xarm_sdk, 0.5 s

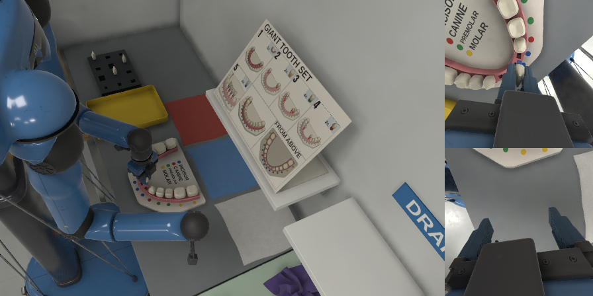R 340 -264 138, 2 36 -93, 100 -5 0, 94. L 277 -22 109, 0 0 -100, -86 -51 0, 15. Base. Camera 163 -695 1252, 30 50 -81, 92 -38 10
right.set_servo_cartesian([339.5, -263.6, 138.5, 180.0, -21.0, 86.9])
right.set_gripper_position(850)
left.set_servo_cartesian([276.7, -21.6, 109.3, 180.0, 0.1, -59.3])
left.set_gripper_position(132)
base.move(0.0, 0.0, 0.0)

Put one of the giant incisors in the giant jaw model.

right.set_servo_cartesian([339.5, -263.7, 138.7, 180.0, -21.1, 86.9])
left.set_servo_cartesian([276.5, -21.3, 81.6, 179.9, 0.0, -59.2])
left.set_gripper_position(5)
base.move(0.1, 0.2, 0.0)
